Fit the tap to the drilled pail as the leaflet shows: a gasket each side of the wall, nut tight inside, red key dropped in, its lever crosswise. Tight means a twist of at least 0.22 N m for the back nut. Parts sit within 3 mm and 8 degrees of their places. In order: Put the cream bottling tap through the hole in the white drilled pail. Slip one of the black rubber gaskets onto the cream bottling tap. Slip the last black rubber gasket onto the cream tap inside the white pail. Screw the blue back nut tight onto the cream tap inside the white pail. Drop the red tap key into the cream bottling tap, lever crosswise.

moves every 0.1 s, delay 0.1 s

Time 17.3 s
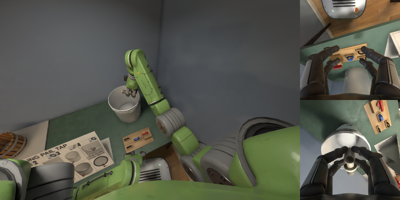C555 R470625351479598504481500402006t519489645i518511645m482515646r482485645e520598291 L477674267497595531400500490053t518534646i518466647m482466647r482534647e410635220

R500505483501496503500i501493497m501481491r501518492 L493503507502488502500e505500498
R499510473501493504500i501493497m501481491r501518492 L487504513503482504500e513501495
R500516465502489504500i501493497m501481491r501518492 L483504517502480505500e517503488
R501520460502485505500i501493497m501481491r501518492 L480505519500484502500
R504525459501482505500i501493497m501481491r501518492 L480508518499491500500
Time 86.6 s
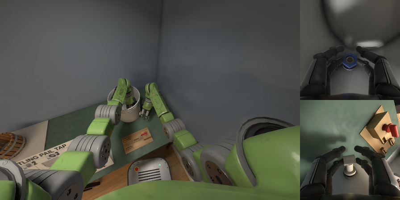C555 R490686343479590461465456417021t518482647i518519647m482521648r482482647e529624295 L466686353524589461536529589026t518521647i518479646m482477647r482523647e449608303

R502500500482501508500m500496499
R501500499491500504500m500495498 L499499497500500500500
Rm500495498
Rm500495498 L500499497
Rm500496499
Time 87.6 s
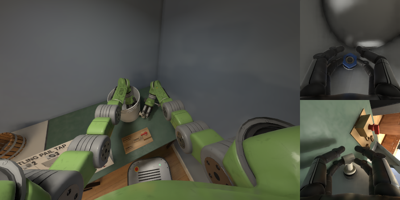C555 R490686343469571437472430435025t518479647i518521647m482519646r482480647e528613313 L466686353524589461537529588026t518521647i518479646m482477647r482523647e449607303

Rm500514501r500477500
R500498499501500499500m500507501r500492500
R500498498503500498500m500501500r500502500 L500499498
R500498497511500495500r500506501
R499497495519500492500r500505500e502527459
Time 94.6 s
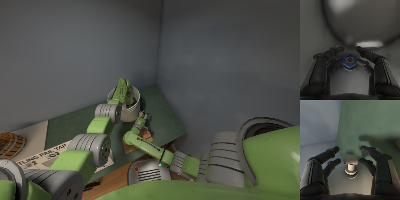C555 R489686341531549581480587455050t518467647i518533647m482534647r482467646e537643255 L466687353524589461537529588026t518521647i518479646m482477647r482523647e449607304

R501500500t500512500i500488500m500488500r500512500
R501500500t500503499i500496499m500496499r500503499
R501499500498500501500t500509497i500486496m500486496r500513496
R501498500492500504500t500502500i500497500m500497500r500503500
R501497500484500507500t500506499i500492498m500491498r500508499
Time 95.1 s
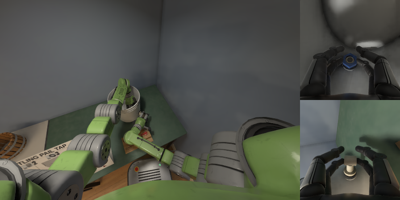C555 R489687341531550580480586454024t518480646i518520646m482520646r482479645e537643255 L466687353524589461537529588026t518521647i518479646m482477647r482523647e449607304

R502496502474500511500t500510497i500486495m500485494r500514495
R502496503467500514500t500498501i500503501m500502501r500498502
R502495504463500516500m500505502r500495503
R502495504461500517500t500493503m500508503r500491504
R502496504461500517500r500492503
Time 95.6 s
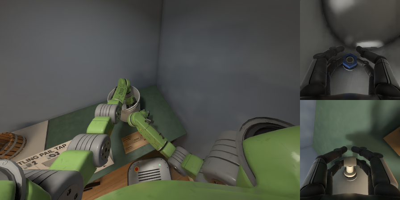C555 R490687342516588544465547419014t518484646i518514645m482517646r482486645e535639261 L466687353524589460537529588026t518521647i518479646m482477647r482523647e449607304

R502497505460500517500m500502500r500493502
R502498506460500517500r500494502
R503499506461500517500m500499500
R503501504464501516500m500497499
R503502503468501513500m500495499
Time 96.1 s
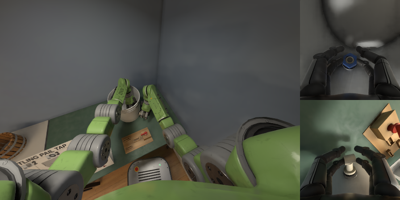C555 R489686343484595472463468413021t518482647i518518646m482523648r482481647e529628289 L466687353524589461536529588026t518521647i518479646m482477647r482523647e449607304

R502502501475500510500
R501502499482500507500r500494502
R500502498490500504500 Lr500463482
hold
Rr500493503
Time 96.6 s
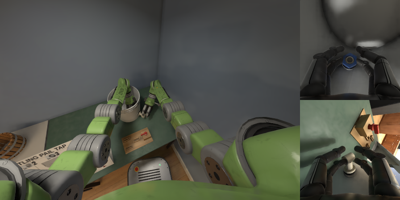C555 R490685344468571437472429435021t518482647i518518646m482519647r482483646e529613313 L466687353524589460537529588026t518521647i518479646m482476647r482523647e449607304

Rr500492503
Rt500499500m500501500r500491503
R500502496t500493500i500506501m500506500r500484502
R500501496t500488500i500512500m500512500r500477501
R500501497t500485500i500516500m500516500r500469500
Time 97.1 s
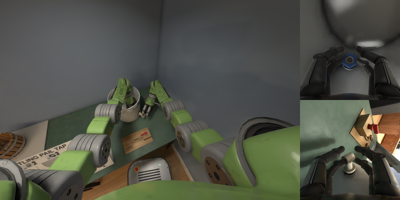C555 R490685344468571437473429435027t518478647i518521647m482521647r482482646e529613313 L466687353524589460537529588026t518521647i518479646m482477647r482523647e449607304

R501501498r500467500 L501501498
R501502498502500497500r500467500
R500502497505500496500r500486500
R499498496514500494500r500508500
R498497494522500490500r500515501
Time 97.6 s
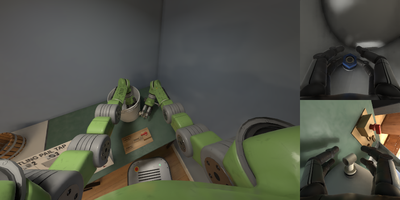C555 R490686343470576442470435430054t518465647i518535646m482535647r482449646e529616309 L466687352524588460537530588026t518521647i518479646m482477647r482523647e449607303

R498497492527500487500
R498497492534500484500r500507500
R497498493538500483500
R497498495531500486500
R498499496521500491500
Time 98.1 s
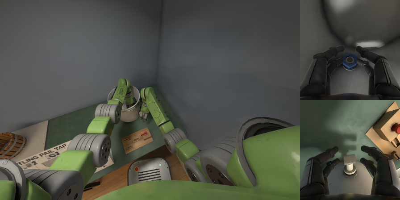C555 R489685342494600496460494409054t518465647i518535646m482536647r482464647e530631280 L466687353524589460537529588026t518521647i518479646m482477647r482523647e449607304

R499500498511499496500 L500500499
R500500499
hold
hold
hold
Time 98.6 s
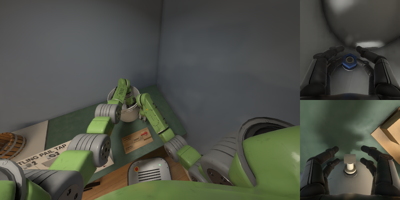C555 R489685342500599510461509409054t518465647i518535646m482536647r482464647e531634272 L466687353524589460537529588026t518521647i518479646m482477647r482523647e449607304

R501503499t500503500i500497500m500497500r500503500
R501506500t500509500i500492500m500491500r500508500
R501504500t500512500i500488500m500488500r500512500
R500501500t500513500i500488500m500487500r500512500
R500500499t500513500i500488500m500487500r500512500
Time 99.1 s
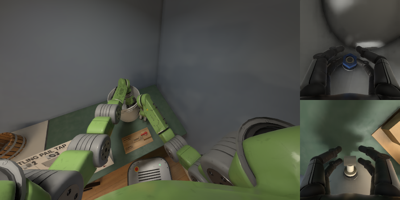C555 R490687342500599510461509409036t518475647i518527647m482527647r482473647e531634272 L466687353524589460537529588026t518521647i518479646m482477647r482523647e449607304

R500500499499500500500t500506500i500489500m500489500r500512500
R501499500494500502500t500506500i500495500m500494500r500505500
R501499501488501505500i500495500m500496500r500505500
R501499502477500510500t500505498i500495498m500493497r500506497
R502499503467500514500t500501500i500498500m500497499r500504499
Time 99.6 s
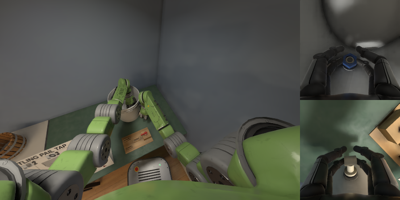C555 R490687342495600496460494409014t518486647i518516647m482516647r482482647e530633276 L466687353524589461537529588026t518521647i518479646m482477647r482523647e449607304

R502499504465500515500r500505499
R502499504467500515500r500506499
R502499502473500513500t500499500m500497499r500507499
R501499501480500509500
R501499499489501505500m500496499r500508498
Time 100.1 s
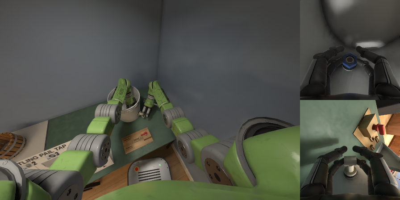C555 R490687343471576442470435430012t518486647i518514647m482516647r482483648e529618305 L466687352524589460537529588026t518521647i518479646m482476647r482523647e449607303

R500498498496501502500
Rm500496499r500509497
Rm500496499
Rm500495499r500510496
Rm500496499
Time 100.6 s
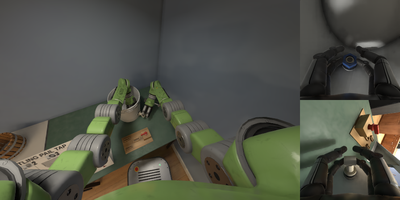C555 R490686343469571437471429435012t518486647i518514647m482515647r482482648e528614313 L466687352524589460537529588026t518521647i518479646m482477647r482523647e449607304

Rt500494500i500506500m500502499r500505496
R501498499t500488500i500512500m500509498r500498496
R501497499t500484500i500516500m500517499r500490497
R501497499t500486500i500515500m500518499r500485498
R501498499502500499500m500512501r500486500
R500498498505500498500m500505501r500491502
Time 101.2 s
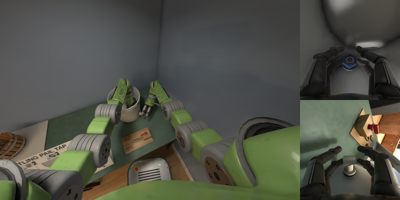C555 R490686343469571437471429435042t518470647i518529647m482529646r482475645e528613313 L466687352524589460537529588026t518521647i518479646m482477647r482523647e449607304

R499498497512500495500m500501501r500496502e501520473
R499498495520499491500 Le500501501
R499497493526499488500
R498497492535500484500e501532440
R497498492543500481500e503534433 Le500500501
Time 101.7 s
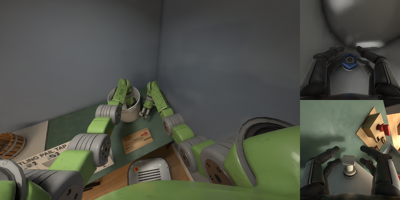C555 R490686343479589460464455418051t518466647i518534647m482534647r482466646e529625294 L466688352524589460537529588026t518521647i518479646m482477647r482523647e449608303

R497499492546500480500
R496500492546500480500
R497502493545500480500
R497503494542500481500
R497502496532499486500
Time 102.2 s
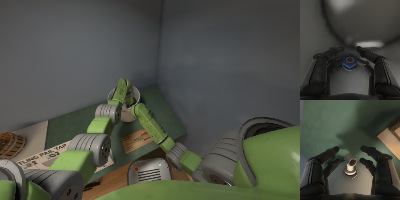C555 R490685341515590541464544418051t518466647i518534647m482534647r482466646e534639261 L466687353524589460537529588026t518521647i518479646m482477647r482523647e449608304

R498502497521499491500
R499502498511499496500
hold
hold
hold
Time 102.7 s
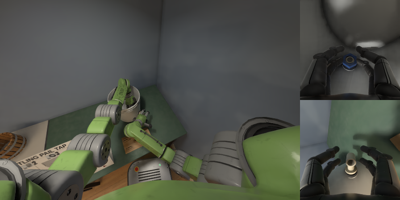C555 R489685341526567569473574438051t518466647i518534647m482534647r482466646e537642255 L466687353524589460537529588026t518521647i518479646m482477647r482523647e449608304

R500501500t500506500i500494500m500494500r500505500
R500503501t500511500i500489500m500489500r500511500
R501502501t500512500i500488500m500488500r500512500
R501501501t500511500i500488500m500488500r500512500
Rt500505500i500495500m500495500r500505500
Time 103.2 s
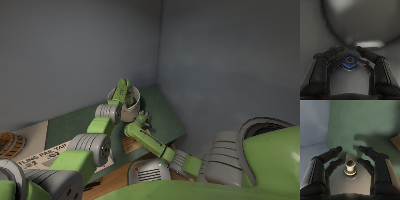C555 R489686342526567569473574438033t518476647i518525647m482525647r482475647e537642256 L466687353524589460537529588026t518521647i518479646m482477647r482523647e449608304

R500499499498500501500t500504500i500495500m500495500r500505500
R501498500490500504500t500502499i500496499m500495499r500504499
R502498502481500508500t500507497i500489496m500488496r500511496
R502497503471501512500t500512495i500483493m500481492r500518493
R502496503463501516500t500510496i500486494
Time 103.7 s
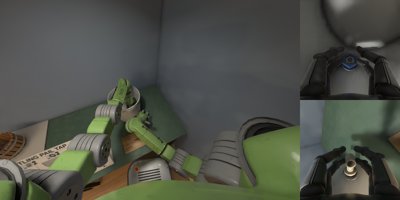C555 R489687342522578558469562428015t518484646i518516646m482520647r482481646e536641258 L466687353524589460537529588026t518521647i518479646m482477647r482523647e449608304

R503496504460500518500t500505498i500493497m500483493r500515494
R503497504459500518500t500491504i500512505m500498500r500501501 L500499499
R503498505459500518500m500497500
R503499505460500518500r500502501
R502500504463500517500r500504500
